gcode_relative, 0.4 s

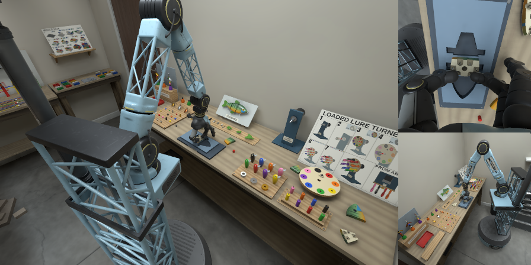R 521 -58 35, 1 4 -100, 94 -34 0, 24, tips 0 -25 158, 30 95 176, 0 22 160, -30 95 176. Base. Camera -332 -458 773, 73 35 -59, 40 -92 -4

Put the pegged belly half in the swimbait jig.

G91 G1 X0.5 Y1.1 Z-2.8 A-1.7 B0.2 C0.0 S8.8
